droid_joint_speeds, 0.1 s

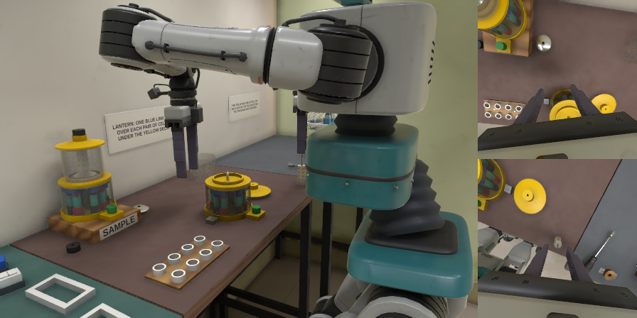R joints 116 82 -114 142 -87 88 -135, 277 -297 122, 0 0 -100, 25 -97 0, 47. L joints 100 18 -101 90 -80 82 -95, 465 46 120, -1 0 -100, 26 -97 0, 69. Torso joints 307. Base. Camera -83 740 367, 48 -84 -25, -87 -49 -2

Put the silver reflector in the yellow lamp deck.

[0.00, 0.00, 0.00, 0.00, 0.00, 0.00, 0.00, 0.63, -0.12, -0.01, -0.05, -0.50, -0.01, -0.03, 0.21, 0.46, 0.000, 0.000, 0.000, 0.00]
